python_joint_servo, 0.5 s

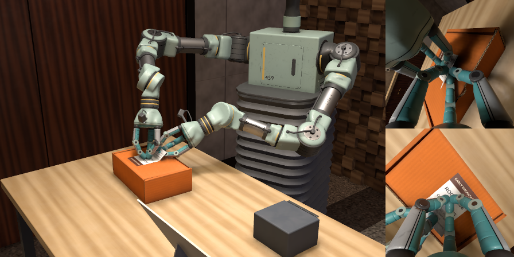R joints 101 37 -116 84 -103 60 -54, 645 -214 90, 35 16 -92, -4 -98 -19, 0, tips 0 -8 146, 7 4 146, -5 3 145. L joints 54 3 -67 90 34 -60 120, 597 -193 95, 64 -63 -44, -77 -54 -35, 0, tips 0 7 145, 8 -5 147, -8 -3 146. Torso joints 297. Base. Camera 1658 651 657, -78 -53 -34, -56 83 -1
right.servo_j([1.771, 0.638, -2.027, 1.462, -1.803, 1.042, -0.943])
right.gripper.move(0.000)
right.move_thumb(0.000, -0.008, 0.146)
right.move_index(0.007, 0.004, 0.146)
right.move_middle(-0.005, 0.003, 0.145)
left.servo_j([0.942, 0.057, -1.163, 1.579, 0.597, -1.052, 2.094])
left.gripper.move(0.000)
left.move_thumb(0.000, 0.007, 0.145)
left.move_index(0.008, -0.005, 0.147)
left.move_middle(-0.008, -0.003, 0.146)
torso.move(0.297)
base.move(0.000, 0.000, 0.000)

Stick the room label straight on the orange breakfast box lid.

right.servo_j([1.755, 0.633, -2.028, 1.455, -1.801, 1.034, -0.944])
right.move_thumb(0.000, -0.005, 0.144)
right.move_index(0.003, 0.002, 0.144)
right.move_middle(-0.005, 0.003, 0.144)
left.servo_j([0.942, 0.059, -1.162, 1.586, 0.598, -1.055, 2.095])
left.gripper.move(0.038)
left.move_thumb(0.000, 0.032, 0.146)
left.move_index(0.021, -0.013, 0.147)
left.move_middle(-0.024, -0.014, 0.146)
